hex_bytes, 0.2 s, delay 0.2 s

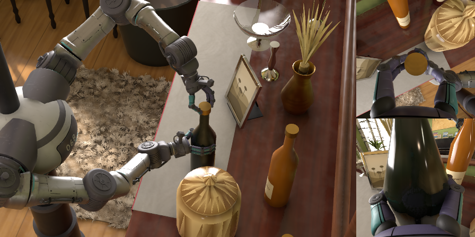R 76 1287 1007, 94 0 35, 35 0 -94, 58, tips 0 -34 96, 8 36 97, -8 36 97. L 65 1148 1002, 36 88 -31, -69 3 -72, 23, tips 0 18 95, 8 -16 96, -8 -16 96. Camera 1441, 0 77 64, 100 0 0

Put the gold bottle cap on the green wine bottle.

8008008008008008007B08008008008008008008008008008057FC803696811A92E6A800800800800800800800800800
